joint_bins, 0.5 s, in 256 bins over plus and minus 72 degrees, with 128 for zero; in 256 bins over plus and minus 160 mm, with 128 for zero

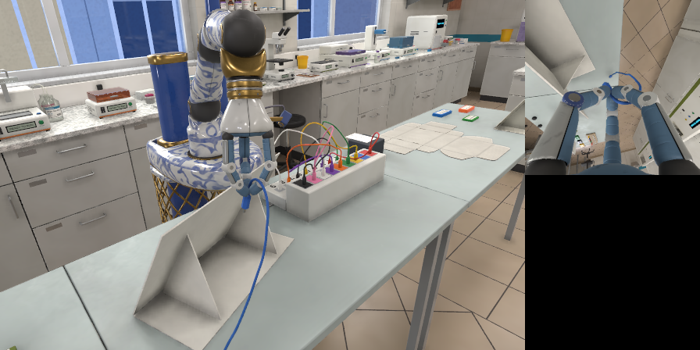R joints 19 45 -10 46 2 74 5, 651 -277 325, 20 -19 -96, 83 -48 27, 3, tips 0 -12 147, 8 3 146, -7 4 147. Torso joints 583. Base. Camera 1071 -592 593, -70 58 -42, 65 76 -4

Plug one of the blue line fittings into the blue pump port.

103 132 126 127 127 135 166 1 128 128 128 128 128 128 128 128 128 128 128 128 128
